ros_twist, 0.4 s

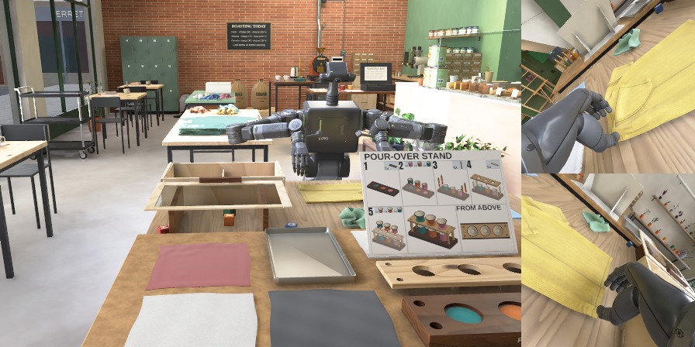R 481 -192 874, 16 1 -99, 99 3 16, 40, tips 15 19 124, 21 74 125, 4 74 125, -12 75 122, -28 77 109. L 468 165 873, 17 0 -99, -99 -4 -17, 40, tips 15 -19 124, 21 -75 125, 4 -74 125, -12 -75 121, -28 -77 109. Base. Camera 2424 -431 1391, -97 2 -26, 2 100 0

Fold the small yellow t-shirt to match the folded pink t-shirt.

right_twist: {linear: {x: 0.083, y: 0.003, z: 0.154}, angular: {x: 0.01, y: 0.23, z: 0.02}}
right_gripper: {position: 0.040}
right_thumb: {thumb_x: 0.000, thumb_y: 0.000, thumb_z: 0.000}
right_index: {index_x: 0.000, index_y: 0.000, index_z: 0.000}
right_middle: {middle_x: 0.000, middle_y: 0.000, middle_z: 0.000}
right_ring: {ring_x: 0.000, ring_y: 0.000, ring_z: 0.000}
right_little: {little_x: 0.000, little_y: 0.000, little_z: 0.000}
left_twist: {linear: {x: 0.084, y: 0.006, z: 0.152}, angular: {x: -0.02, y: 0.23, z: 0.00}}
left_gripper: {position: 0.040}
left_thumb: {thumb_x: 0.000, thumb_y: 0.000, thumb_z: 0.000}
left_index: {index_x: 0.000, index_y: 0.000, index_z: 0.000}
left_middle: {middle_x: 0.000, middle_y: 0.000, middle_z: 0.000}
left_ring: {ring_x: 0.000, ring_y: 0.000, ring_z: 0.000}
left_little: {little_x: 0.000, little_y: 0.000, little_z: 0.000}
cmd_vel: {linear: {x: 0.000, y: 0.000}, angular: {z: 0.000}}
